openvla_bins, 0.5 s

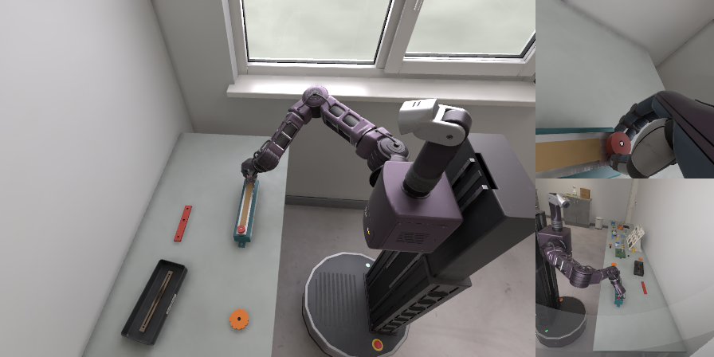R -69 -2 1118, 4 62 79, -69 -55 47, 20, tips 9 23 104, 20 55 105, 5 55 104, -9 36 47, -18 35 43. Base. Camera 942, -4 -62 -78

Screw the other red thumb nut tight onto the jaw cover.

129 129 128 130 162 170 12 129 128 127 128 126 128 128 129 129 128 128 128 128 128 128 128 128 128
